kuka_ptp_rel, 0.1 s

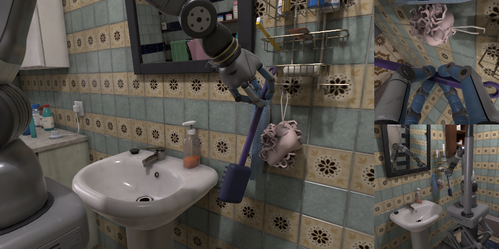R joints 34 11 109 25 14 15, 451 -261 1089, 66 -32 -68, 12 -85 51, 11, tips 0 -12 122, 12 0 122, 0 13 123, -13 0 123. Torso joints 219. Camera -69 -442 1142, 78 59 -21, 60 -80 -2

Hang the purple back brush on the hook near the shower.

PTP_REL {A1 1.27, A2 2.83, A3 -3.87, A4 -0.83, A5 0.64, A6 0.29}
GRIP(0.0)
SET_middle({middle_x 0.0, middle_y 0.0, middle_z 1.0})
SET_ring({ring_x 1.0, ring_y 0.0, ring_z 0.0})
